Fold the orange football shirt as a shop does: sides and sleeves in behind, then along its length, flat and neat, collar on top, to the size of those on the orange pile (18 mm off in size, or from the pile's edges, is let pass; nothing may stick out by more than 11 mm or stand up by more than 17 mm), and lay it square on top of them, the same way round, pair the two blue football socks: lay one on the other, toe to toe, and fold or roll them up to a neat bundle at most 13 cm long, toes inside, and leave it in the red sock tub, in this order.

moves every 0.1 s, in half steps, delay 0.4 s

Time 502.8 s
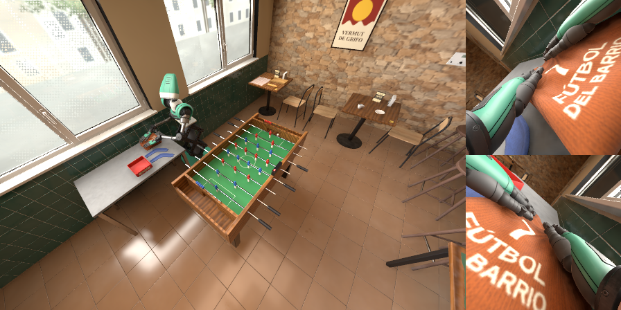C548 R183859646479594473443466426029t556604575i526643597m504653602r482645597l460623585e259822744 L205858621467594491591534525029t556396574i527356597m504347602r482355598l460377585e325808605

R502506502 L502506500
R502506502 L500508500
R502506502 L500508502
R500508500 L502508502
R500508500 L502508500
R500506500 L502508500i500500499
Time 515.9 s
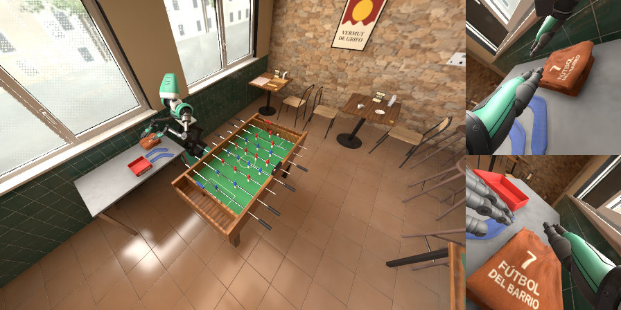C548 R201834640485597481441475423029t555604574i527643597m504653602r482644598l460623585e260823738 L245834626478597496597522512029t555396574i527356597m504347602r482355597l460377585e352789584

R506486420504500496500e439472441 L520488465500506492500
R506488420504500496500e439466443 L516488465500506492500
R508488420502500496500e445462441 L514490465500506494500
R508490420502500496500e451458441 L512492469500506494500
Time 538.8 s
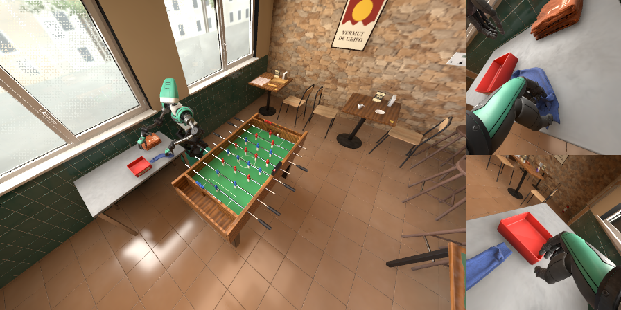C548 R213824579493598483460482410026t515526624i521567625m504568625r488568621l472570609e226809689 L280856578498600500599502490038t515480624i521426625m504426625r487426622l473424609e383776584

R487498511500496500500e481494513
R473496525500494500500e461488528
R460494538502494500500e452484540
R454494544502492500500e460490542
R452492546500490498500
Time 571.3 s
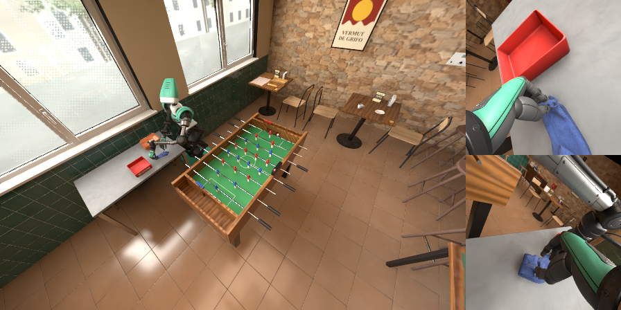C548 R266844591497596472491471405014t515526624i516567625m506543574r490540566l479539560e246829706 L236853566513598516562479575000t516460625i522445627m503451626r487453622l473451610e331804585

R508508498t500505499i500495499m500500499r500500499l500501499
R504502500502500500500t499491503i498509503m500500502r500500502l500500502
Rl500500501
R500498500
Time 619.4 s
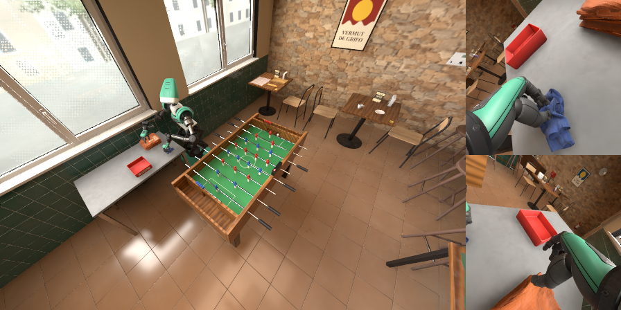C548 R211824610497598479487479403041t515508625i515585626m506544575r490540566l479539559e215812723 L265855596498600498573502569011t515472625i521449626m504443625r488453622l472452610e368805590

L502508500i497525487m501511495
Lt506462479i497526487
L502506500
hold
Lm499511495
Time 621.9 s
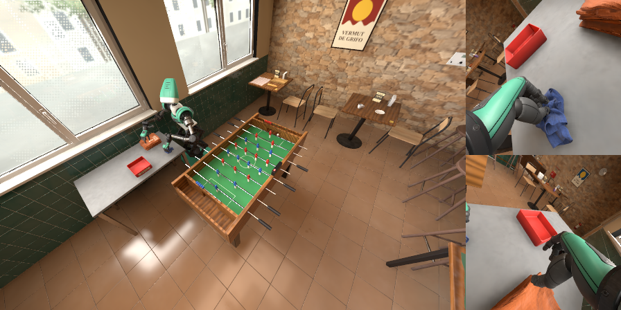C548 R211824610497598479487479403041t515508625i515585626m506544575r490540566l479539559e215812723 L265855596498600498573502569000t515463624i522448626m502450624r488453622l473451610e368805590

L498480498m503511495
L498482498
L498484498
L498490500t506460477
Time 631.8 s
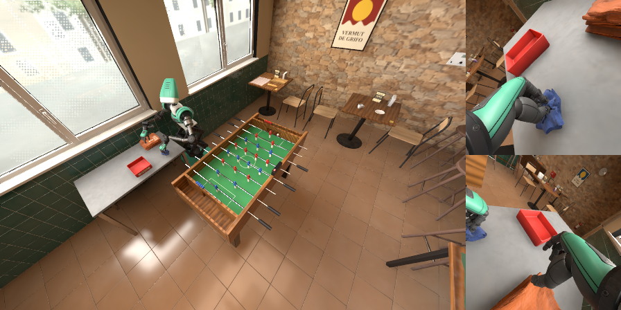C548 R211824610497598479487479403041t515508625i515585626m506544575r490540566l479539559e215812723 L258853588498600497575503566000t515462624i522447626m502451625r488453622l473451610e364806589

L500496500t501493497i499499499m502492500r499488500l498489501
L500494500t500509500i499493498m501484501r499482500l499483500
L500494500t499513500i497486499m501486500r500485500l500484500
Lt499515501i497486498m501486500r501491500l501490499
L500496500t499509501i498490500m501491500r501496500l501495499
L500494500t500502500i499498500m500497500
Lt500499500m499501500r500499500
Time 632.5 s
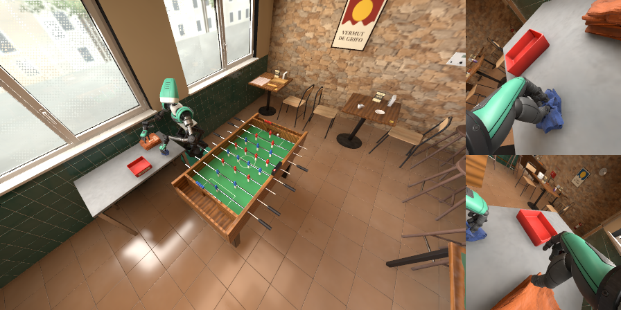C548 R211824610497598479487479403041t515508625i515585626m506544575r490540566l479539559e215812723 L259852588498600497575503566007t515464623i522443625m504441625r487440622l471439610e364806589

Lt500496500i501499500m499499500r500501500l500501500
Lt500492499i501500500m500499500
Lt501488498i500503499m500501500
Lt501488497i500505499
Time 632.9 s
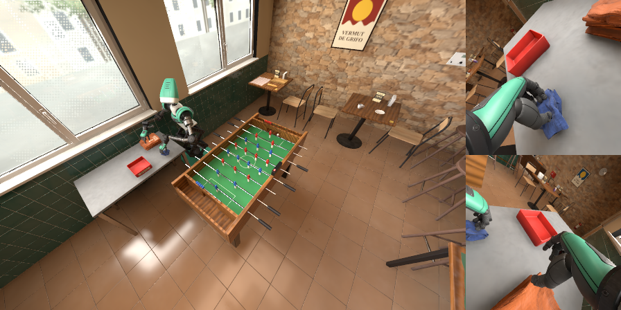C548 R211824610497598479487479403041t515508625i515585626m506544575r490540566l479539559e215812723 L258852588498600497575503566029t515475624i520431625m505430625r488433622l472431609e364806589

L500496500t500504502i500494502m500493502r499491502l499491501
L502492500t499531504i500478503m500477503r499473502l498477499
L502486500t499548501i500465501m500470502r500465501l497468495
L502484502502500500500t500541498i500468498m500470499r501475499l499474493
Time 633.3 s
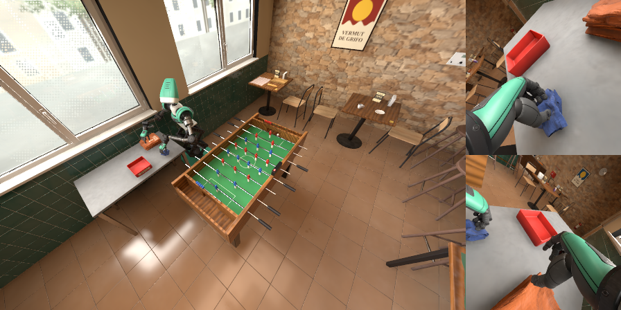C548 R211824610497598479487479403041t515508625i515585626m506544575r490540566l479539559e215812723 L258852588498600497575503566018t515465623i521433625m504431625r488434622l472432609e363806589

L500482502m500482497r501482497l502485494
L500482500502502498500m500491498
L502482500
L502484500
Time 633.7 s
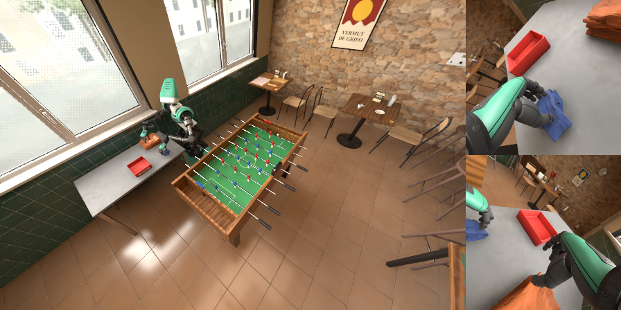C548 R211824610497598479487479403041t515508625i515585626m506544575r490540566l479539559e215812723 L259850588498600498575503566075t515497626i521407627m504407628r487405624l470405607e364805588

L502488502
L500490500l500499500
L500494500
hold
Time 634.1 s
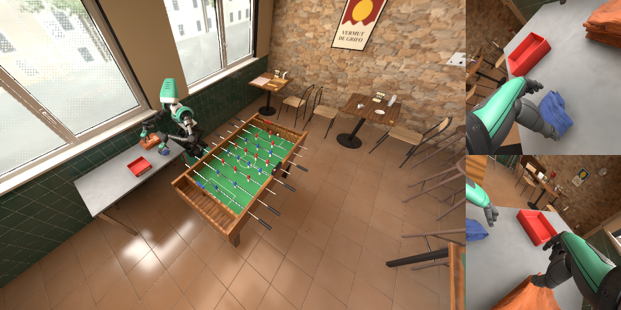C548 R211824610497598479487479403041t515508625i515585626m506544575r490540566l479539559e215812723 L259846589498600499576502565096t515512623i521396625m504394625r488393622l472396603e364804587

hold
hold
L502506498500498500500
L504512494500496500500
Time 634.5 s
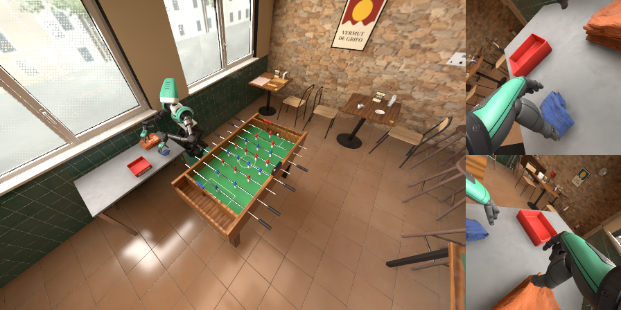C548 R211824610497598479487479403041t515508625i515585626m506544575r490540566l479539559e215812723 L259844589498600499576502565096t515512623i521396625m504394625r488393622l472397603e363803587

L506518494500492500500
L506522494500490500500
L504526496500490500500
L502528496500492500500
L502528498
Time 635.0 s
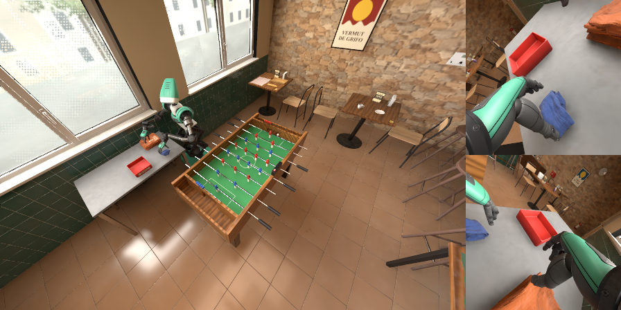C548 R211824610497598479487479403041t515508625i515585626m506544575r490540566l479539559e215812723 L260846588498600499575502567096t515512623i521396625m504394625r488393622l472397603e364804588

L502526500500498500500
L500522500500498500500
L500516500
L500508500
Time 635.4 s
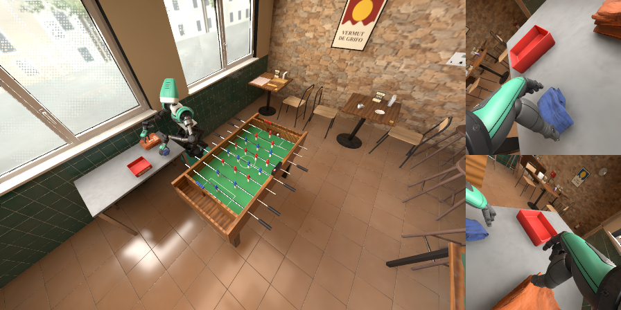C548 R211824610497598479487479403041t515508625i515585626m506544575r490540566l479539559e215812723 L260852587499600499570502571096t515512623i521396625m504394625r488393622l472397603e364806589

hold
hold
hold
L500502502
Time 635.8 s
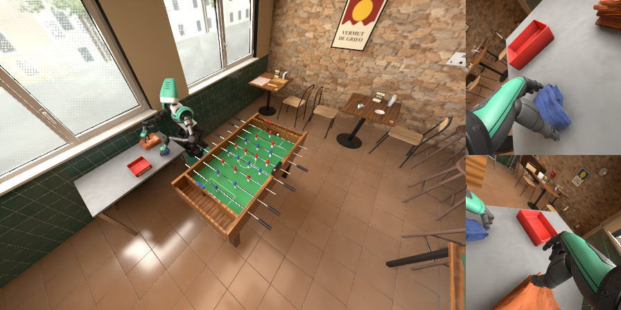C548 R211824610497598479487479403041t515508625i515585626m506544575r490540566l479539559e215812723 L261856587499600499569501572096t515512623i521396625m504394625r488393622l472397603e364807590

hold
L500502500
hold
L500502500
hold
L500502500
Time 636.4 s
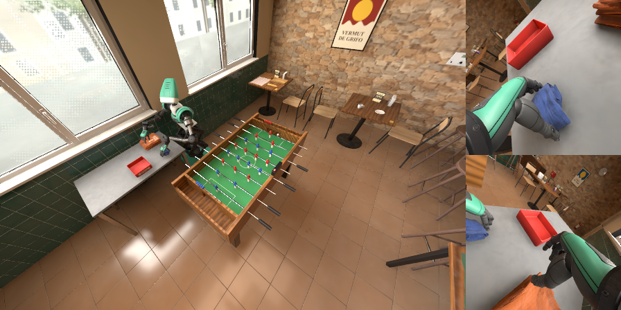C548 R211824610497598479487479403041t515508625i515585626m506544575r490540566l479539559e215812723 L261857587499600499569502572096t515512623i521396625m504394625r488393622l472397603e364807590

L500502500
L502502500
hold
hold
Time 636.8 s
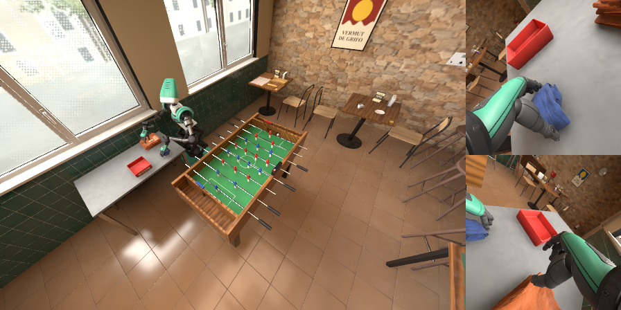C548 R211824610497598479487479403041t515508625i515585626m506544575r490540566l479539559e215812723 L260857587499600499569502572096t515512623i521396625m504394625r488393622l472397603e364808590

hold
Lt500490502i500505501m500505500r500506500l500505503
L500500500t500485502i500511501m500511500r500511500l500509505
L500502500t500485501i500511500m500512500r500512500l500510505
Lt500489500m500512500r500512500l500510504
L500502500t500491499i500506499m500512500r500512500l500510502
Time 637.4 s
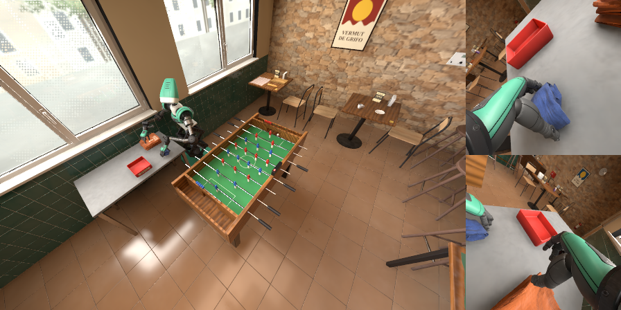C548 R211824610497598479487479403041t515508625i515585626m506544575r490540566l479539559e215812723 L261857587499600499569502572096t515512623i521396625m504394625r488393622l472397603e364808590

L500504500t500489500i500511500m500512500r500512500l500510501
Lt500495500i500512500m500511500r500510500l500503500
Lt500496500i500505500m500505500r500505500l500502500
L502502502t500497500i500503500m500505500r500503500l500501500
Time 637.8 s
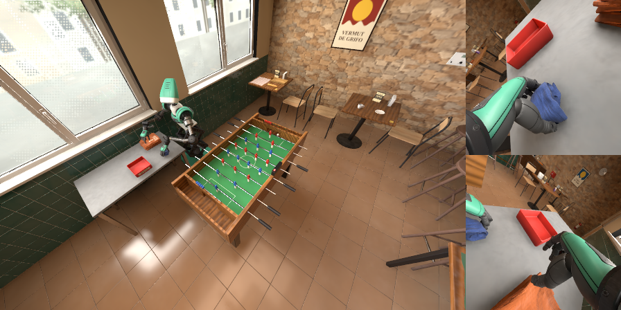C548 R211824610497598479487479403041t515508625i515585626m506544575r490540566l479539559e215812723 L261858587499600499569502572072t515495625i521408625m504408625r488408622l472410609e364808590

Lt500495500i500503500m500502500r500503500l500504500
Lt501480497i500512499m500506499r500505500l500505500
Lt502467492i500519497m500510498r500506500l500505500
L500502500t502473494m500510498r500506500l500506500
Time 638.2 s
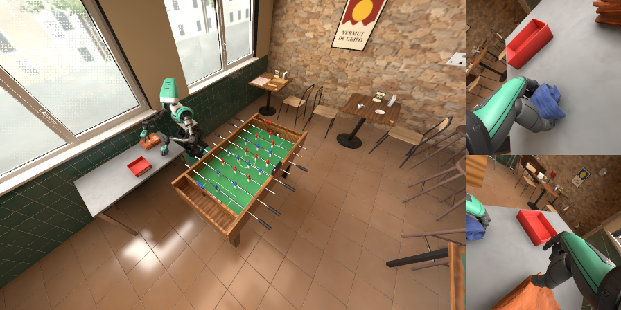C548 R211824610497598479487479403041t515508625i515585626m506544575r490540566l479539559e215812723 L260858587498600499569502572055t515489625i521419625m504418625r488419622l472417610e364808591

Lt501490498m500508500r500509500l500508500
Lt499503502i500504500m500506501r500510500l500510500
L500500500t499507503i500502501r500508500l500508500
Lt499506502r500506500l500506500
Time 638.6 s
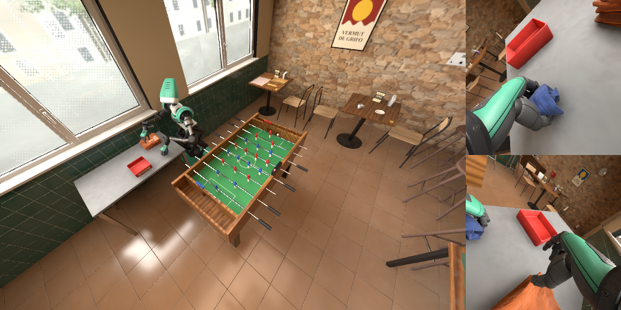C548 R211824610497598479487479403041t515508625i515585626m506544575r490540566l479539559e215812723 L261858587499600499569502572022t516466621i521432624m504426624r488424622l472422610e364808591

Lt499504501r500504500l500504500
Lt500503501r500503500
Lt500502501r500502500l500502500
Lt500502501i500500501
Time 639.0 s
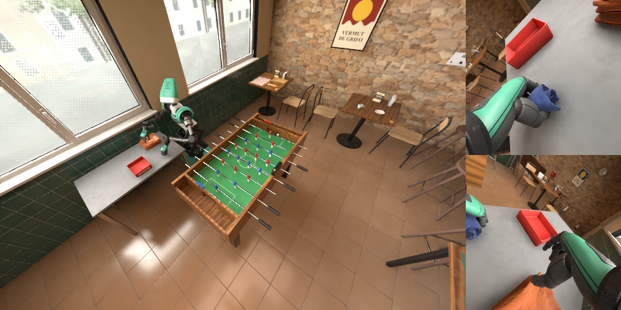C548 R211824610497598479487479403041t515508625i515585626m506544575r490540566l479539559e215812723 L260858587499600499569502572018t516467622i521436624m504432624r488435622l472433610e364808591

Lt500502501r500501500
Lr500502500l500501500
Lm500501500l500502500
Lm500502501
Lr500502500
hold
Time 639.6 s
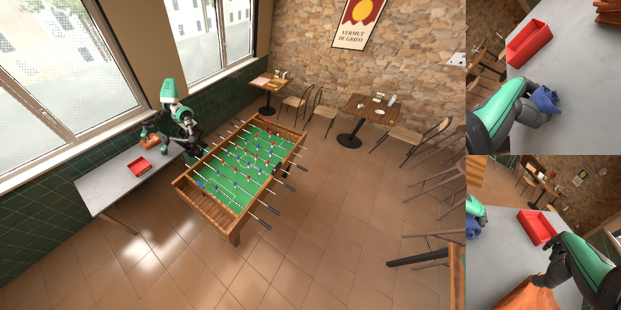C548 R211824610497598479487479403041t515508625i515585626m506544575r490540566l479539559e215812723 L260858587498600499569502572023t515472624i521436625m504433625r488439622l472437610e364808591

Li500501500m500501500l501501500
Lt500499500
hold
Lm500501500r500501499
hold
hold
hold
Lr500501500l500501500
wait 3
L502502500t500495499i500503499m500502499
Lt501486497i500508498m500504499
Lt502477493i499513496m500506498
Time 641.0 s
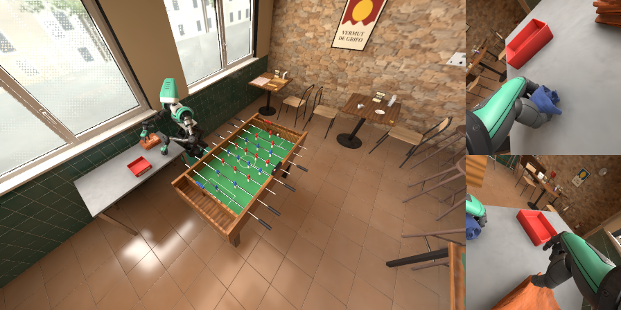C548 R211824610497598479487479403041t515508625i515585626m506544575r490540566l479539559e215812723 L260858587498600499569502572021t515473624i521437625m504436625r488442621l473440610e364808591

L500500500t502475491i499514496m500507498
Lt501482493r500502500l500501500
Lt501488495i500510497l500502500
L500500500t500491497i500508497r500503500
Lt500494498i500507498m501502499l500502500
L500502500t500497500i500505499m501501500
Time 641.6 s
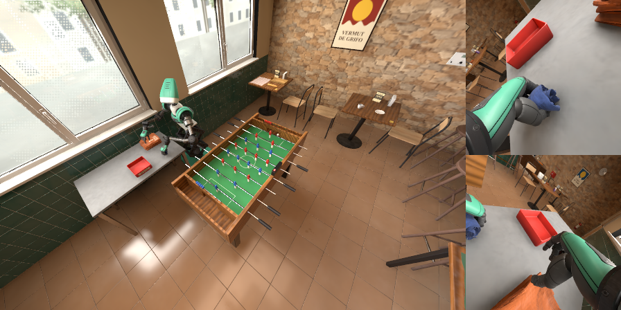C548 R211824610497598479487479403041t515508625i515585626m506544575r490540566l479539559e215812723 L261858587499600499569502572004t516460622i520441625m504440624r488442622l473441610e364808591

Lt499499500i500504499
Lt499500501i500503500
Lt499500500i500502500m500501500r500502500
Lt499500500i500501500l500501500
Li500501500
Lt500499500
L500498500t500500501
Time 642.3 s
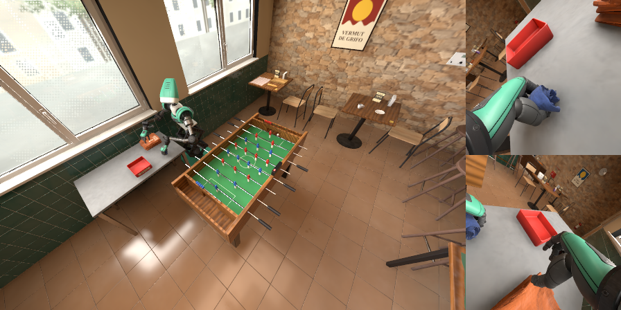C548 R211824610497598479487479403041t515508625i515585626m506544575r490540566l479539559e215812723 L261858587498600499569502572010t515466624i521442625m504441625r488445622l473443610e364808591

L500496500
L498492500t500499500i500501500m500500501
L498486500m500501500r500502500l500501500
L498480500t500497499
L500478500i500503500
L500478500
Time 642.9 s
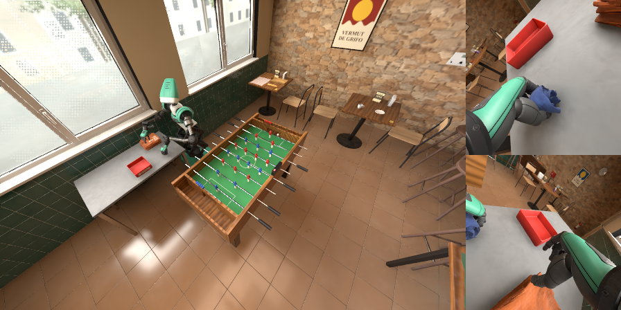C548 R211824610497598479487479403041t515508625i515585626m506544575r490540566l479539559e215812723 L260857587499600499569501572012t515468625i521441626m504441625r488445622l473444610e364808590

L498480498
L498480498i500502499l500501500
L498484500
L500488500
